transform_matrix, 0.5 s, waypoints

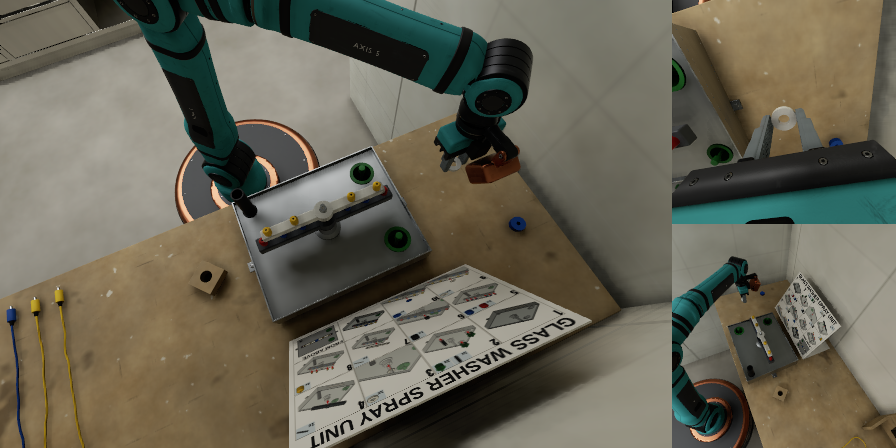R 441 537 115, 0 1 -100, -11 99 1, 33. Camera 725 220 712, -36 6 -93, 29 95 -6
matrix: -0.994 -0.108 0.004 0.441 -0.108 0.994 0.007 0.537 -0.004 0.006 -1.000 0.115; gripper: 0.033

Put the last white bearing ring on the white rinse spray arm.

matrix: -0.994 -0.109 0.004 0.453 -0.109 0.994 0.000 0.417 -0.004 0.000 -1.000 0.181; gripper: 0.000
